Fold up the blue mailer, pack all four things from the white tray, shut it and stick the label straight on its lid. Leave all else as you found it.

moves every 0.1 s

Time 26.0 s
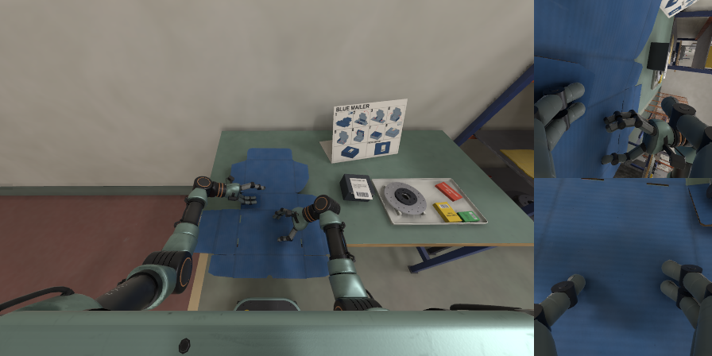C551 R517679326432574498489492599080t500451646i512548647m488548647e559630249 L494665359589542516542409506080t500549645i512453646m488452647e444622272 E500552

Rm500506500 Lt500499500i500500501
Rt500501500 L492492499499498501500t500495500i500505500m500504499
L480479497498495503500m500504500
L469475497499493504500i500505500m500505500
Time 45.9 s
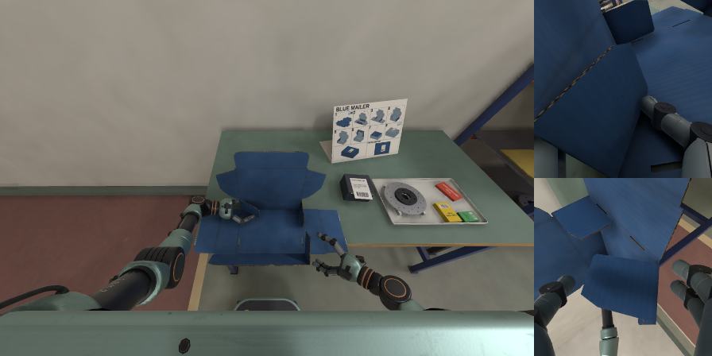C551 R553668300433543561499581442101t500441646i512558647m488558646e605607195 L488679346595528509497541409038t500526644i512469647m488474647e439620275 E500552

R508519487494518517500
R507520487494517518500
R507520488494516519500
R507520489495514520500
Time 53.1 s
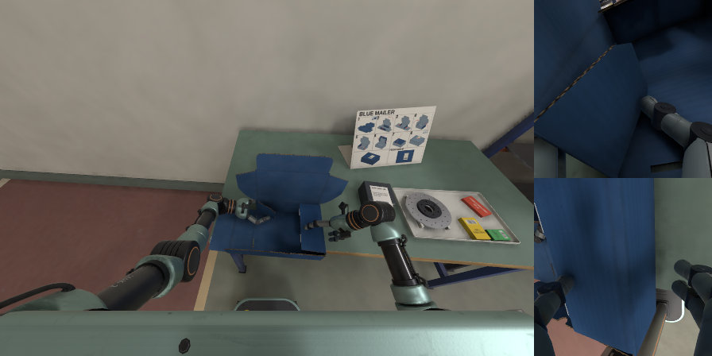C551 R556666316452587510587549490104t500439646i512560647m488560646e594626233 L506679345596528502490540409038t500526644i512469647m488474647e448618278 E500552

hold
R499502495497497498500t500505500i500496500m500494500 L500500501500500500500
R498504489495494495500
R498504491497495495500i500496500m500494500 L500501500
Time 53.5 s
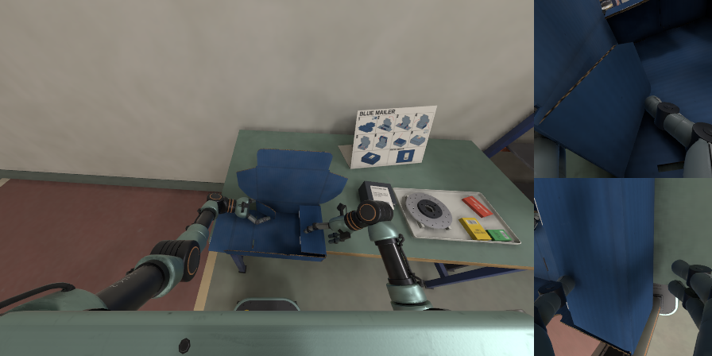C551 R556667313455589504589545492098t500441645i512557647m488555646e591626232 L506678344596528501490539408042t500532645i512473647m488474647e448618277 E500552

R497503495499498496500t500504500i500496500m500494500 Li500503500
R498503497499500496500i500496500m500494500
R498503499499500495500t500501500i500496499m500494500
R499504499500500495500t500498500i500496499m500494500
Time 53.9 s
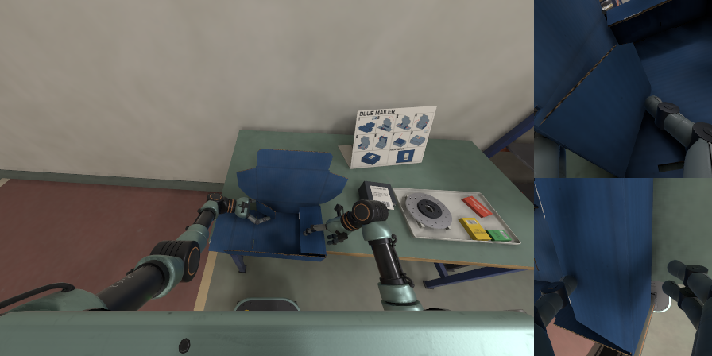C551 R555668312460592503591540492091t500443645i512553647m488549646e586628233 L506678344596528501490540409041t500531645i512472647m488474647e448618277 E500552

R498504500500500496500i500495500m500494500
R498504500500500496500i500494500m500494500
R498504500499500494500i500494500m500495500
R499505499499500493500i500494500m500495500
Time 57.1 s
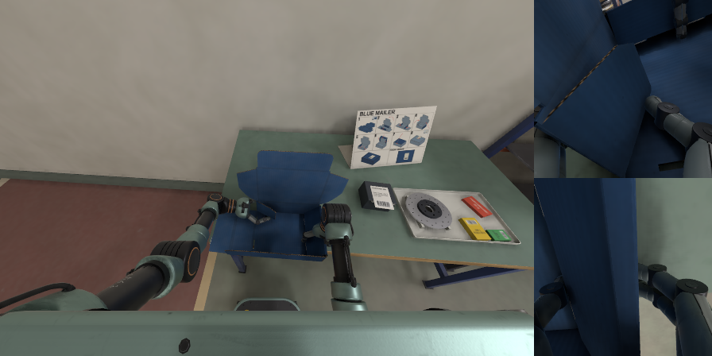C551 R558681312501600500600499492060t500440644i512514646m488518646e556630233 L506678344596528502490540409041t500531645i512473647m488474647e449618277 E500552

R502507499t500536498i500484493m500483494
R503507499i500482492
Rt500532498i500482493m500487495
Rt500528498i500481493m500486495
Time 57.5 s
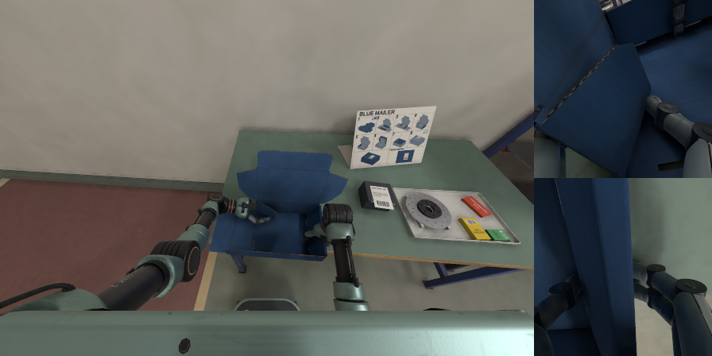C551 R558681313499600501600501492045t500451644i512512646m488513644e558630234 L506679345596528502490540409041t500531645i512473647m488474647e449618278 E500552

hold
Rt500526498
hold
hold
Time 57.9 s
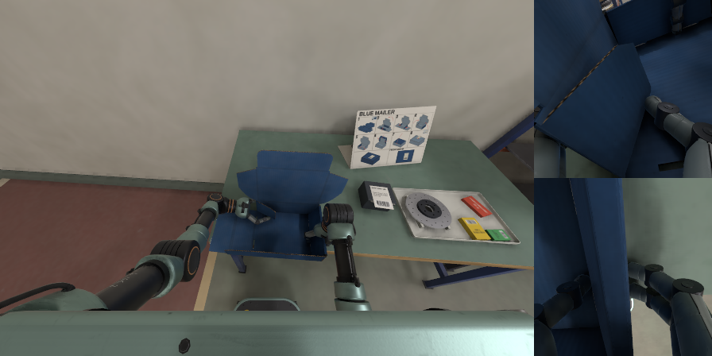C551 R558681313499600501600501492035t500459644i512511646m488512645e558630234 L506679345596528502490540409041t500531645i512473647m488474647e448618278 E500552

hold
R501505499499500500500 L499505499
R501502499500500504500 L499507499
R501500499500500507500t500519496i500478491m500483494 L499508499
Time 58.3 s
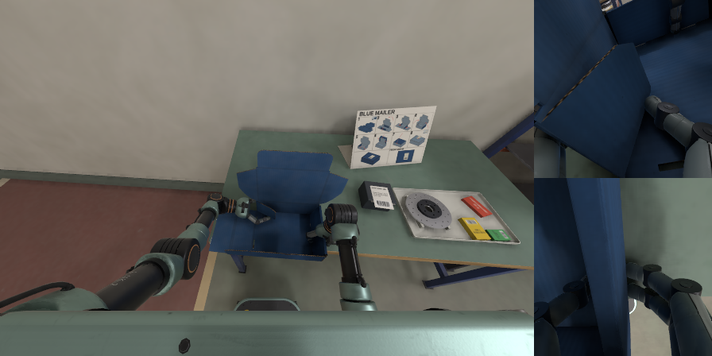C551 R559681313494600501599506492026t500466644i512509646m488510644e562631234 L506679345596527501490540409041t500531645i512473647m488474647e448618279 E500552

R500497499500500507500i500478491m500482494 L499510499
R499496500500500506500t500518496
R497497501501500504500i500480492m500485494
R497497502
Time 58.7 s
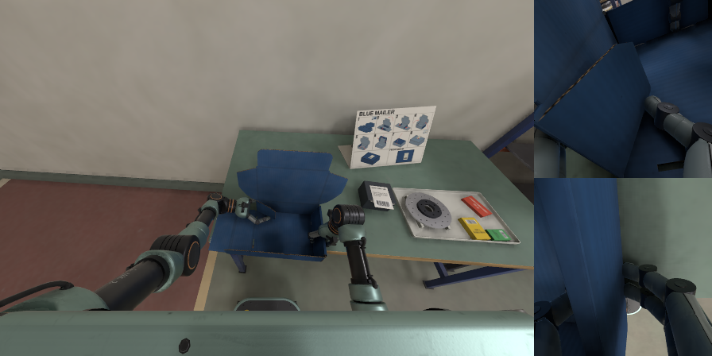C551 R559681312487599501599513491021t500468645i512506646m488506645e568631233 L506679345596527500490539408041t500530645i512472647m488474647e448616281 E500552

Ri500481491
hold
R496497502500499500500
hold
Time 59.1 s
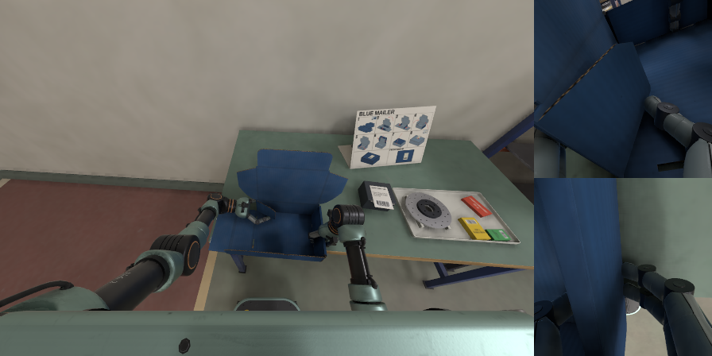C551 R559681312488599501599512492019t500469645i512505647m488506645e568631233 L506679345596527500489539408041t500530645i512472647m488474647e448616281 E500552

R496498502500500500500
R496498502500500500500
R496498502500500499500
R496498502500500499500
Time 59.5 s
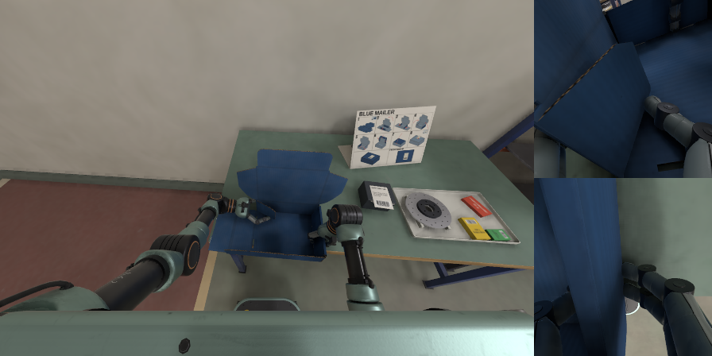C551 R559681312491600501599509491019t500469644i512505647m488506645e566631233 L506679345596527500489539408041t500530645i512472647m488474647e448616281 E500552

R496498502500500499500
R496498502500499499500
hold
R496498502500500500500
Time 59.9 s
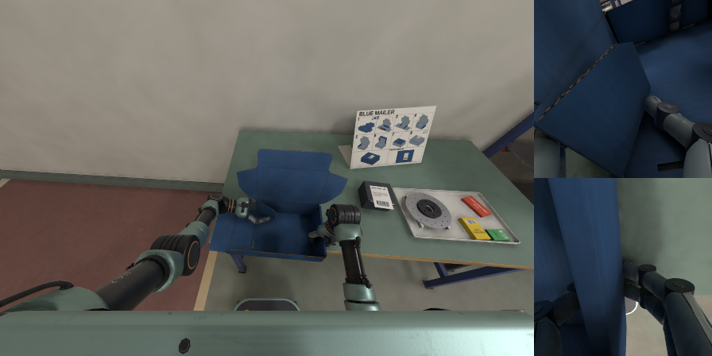C551 R559681312493600500599507492019t500470644i512505647m488506645e564631233 L506679345596527500489539408041t500530645i512472647m488474647e448616281 E500552

R496498502500500499500
hold
hold
R500500501500500500500
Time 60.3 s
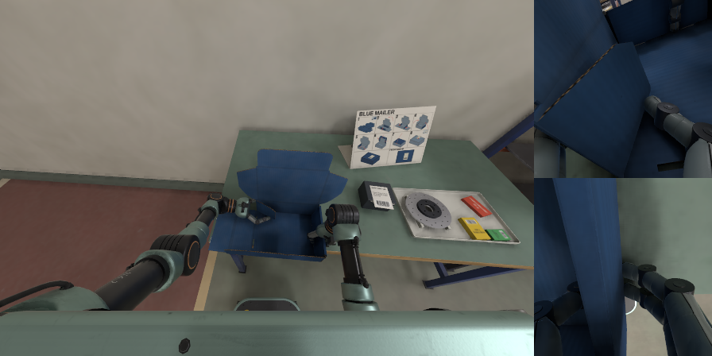C551 R559681312494600500599506492019t500470644i512505647m488506645e563631234 L506679345596527500489539408041t500530645i512472647m488474647e448616281 E500552

hold
hold
Rt500518495i500478490m500483493
R500500501
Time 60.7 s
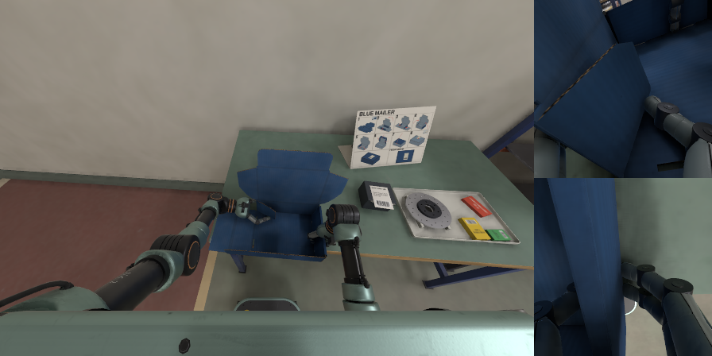C551 R560681312494600500599506491017t500470644i512504647m488504645e563631234 L506679345596527500490539408041t500530645i512472647m488474647e448616281 E500552

hold
hold
hold
Rt500517495i500481490m500486493
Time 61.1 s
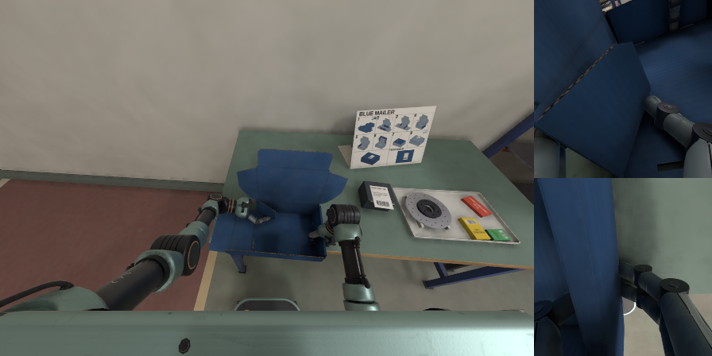C551 R560681312495600500599505491015t500470644i512502647m488502645e564631233 L506679345596527500490539408041t500530645i512472647m488474647e448616281 E500552

Rt500508498i500491496m500493497
Rt500499500i500501500m500501500
Rt500498500i500502500m500502500
Rt500497500i500503500m500503500
Rt500496500i500503499m500503499
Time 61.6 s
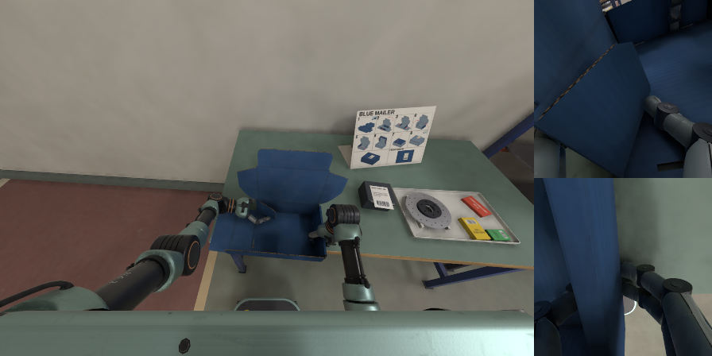C551 R560680312494600500599506491020t500468644i512505647m488506646e564631234 L506679345596527500490539408041t500530645i512472647m488474647e448616281 E500552

Rt500494500i500510499m500511499
Rt500497501i500518499m500520500
Rt500500501i500519499m500517501
Rt500504501i500512500m500510501
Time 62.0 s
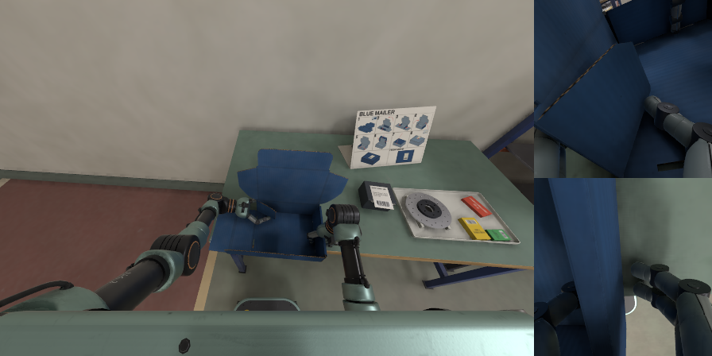C551 R560681312494600500599506492039t500464645i512519646m488521646e564631234 L506679345596527500490539408041t500530645i512472647m488474647e448616281 E500552

Rt500506500
Rt500506500
Rt500506500
Rt500505500
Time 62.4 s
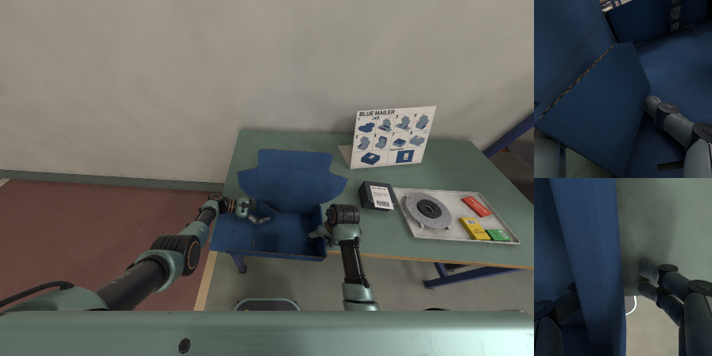C551 R560681312494600500599506492036t500471645i512524646m488524646e564631234 L506679345596527500490539408041t500530645i512472647m488474647e449616281 E500552

Rt500504500
Rt500504500
Rt500504500
R496501502500500498500t500504500
R488501503499500495500
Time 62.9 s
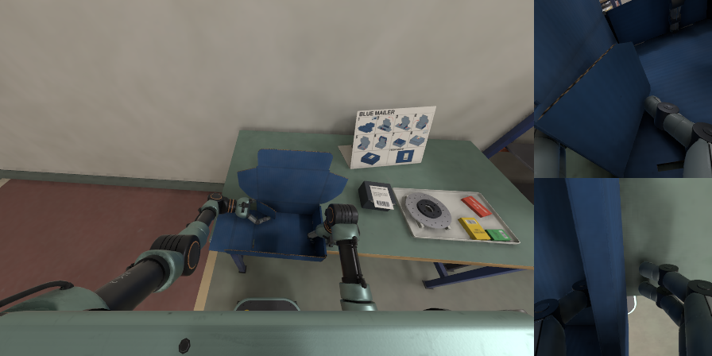C551 R559680312495600501600505492033t500474646i512524646m488524646e562631234 L506679345596527501490539408041t500530645i512472647m488474647e448616281 E500552

R487501503499500494500t500503499
hold
R498502501t500499500
Rt500498501
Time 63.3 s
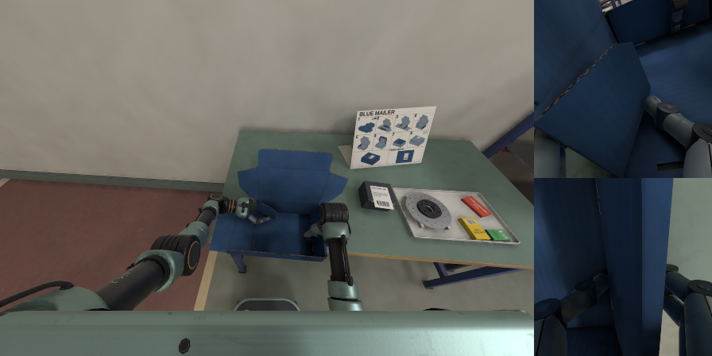C551 R556680313500600500600500492030t500478644i512524646m488524646e554630235 L506679345596527501490539408041t500530645i512472647m488474647e449616281 E500552

hold
R501501500i500496500m500496500
R502501500
R503501500i500495500m500496500
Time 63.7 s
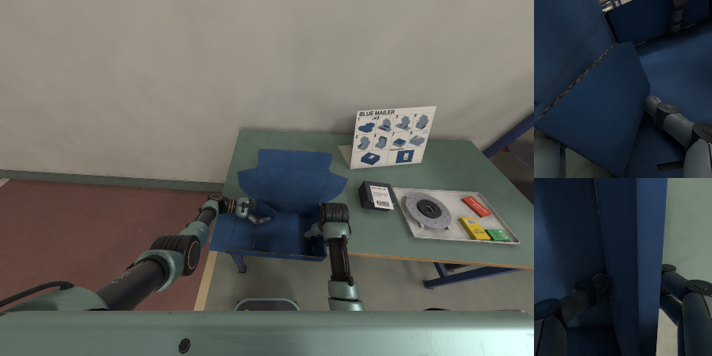C551 R556680313500600500600500492029t500476645i512522646m488522647e554630234 L506679345596527500490539408041t500530645i512472647m488474647e449616281 E500552

R503502500i500495500m500501500
R503502500t500499500i500495500
R503502500t500505499i500497499m500497499
R504502500t500514496i500492497m500489497
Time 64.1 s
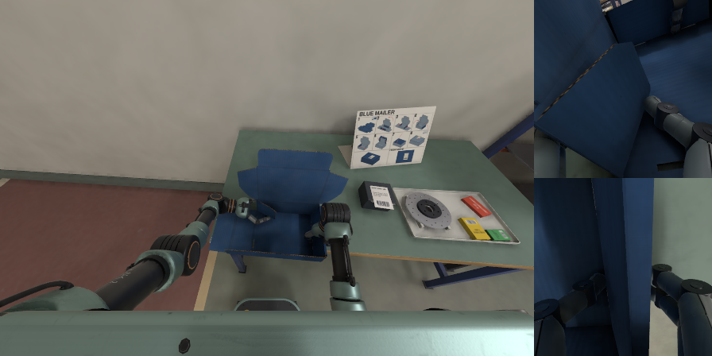C551 R557680313500600500600500492028t500475645i512519646m488521646e556630234 L506679345596527501490539408041t500530645i512472647m488474647e449616281 E500552

R505502500t500523492i500487495m500483495
R505502500t500522491i500486495m500485495
Rt500520492i500486495m500487495
R504502500m500487495
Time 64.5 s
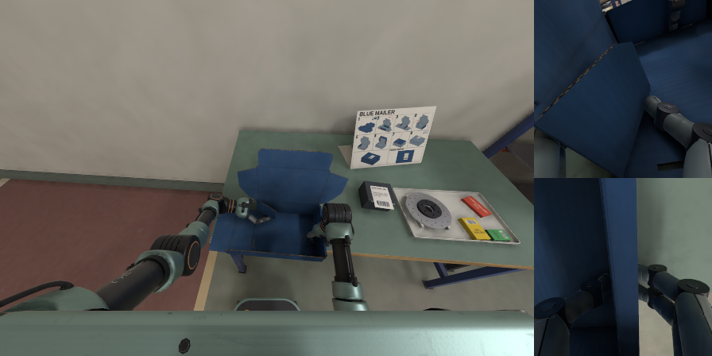C551 R558681313500600500600500492012t500484643i512513645m488513644e557630234 L506679345596527500490539408041t500530645i512472647m488474647e449616281 E500552

R503503500i500488496
R503505500t500517493i500488496m500488496
R502507500
R502508500m500488496
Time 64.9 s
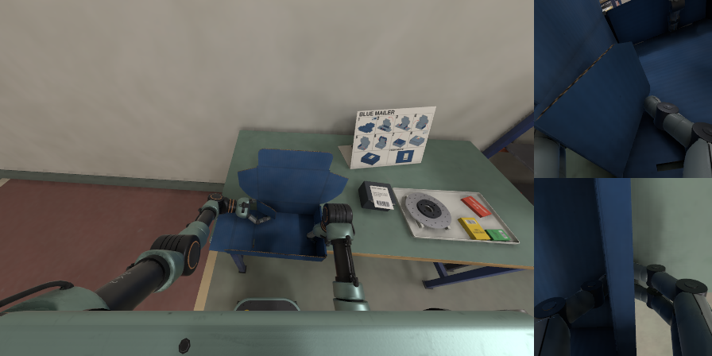C551 R558681313500600500600500492011t500484643i512512645m488512644e558630235 L506679345596527501490539408040t500530645i512472648m488474647e449616281 E500552

hold
hold
R503505500499500500500
R503502500500500501500
R503500500500500502500t500517493i500488495m500488496
